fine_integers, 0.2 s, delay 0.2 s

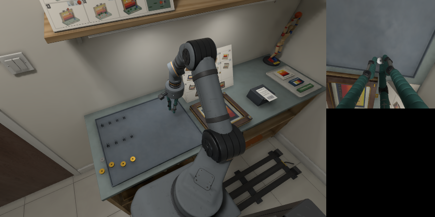R 532 -182 85, 0 0 -100, 61 79 0, 22. Base. Head -26 50. Camera 9 136 823, 58 -28 -77, -43 -90 0
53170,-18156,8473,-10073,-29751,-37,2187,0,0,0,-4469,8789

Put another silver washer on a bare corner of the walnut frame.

53361,-28290,8457,-8822,-30176,29,1305,2,3,0,-4455,8790
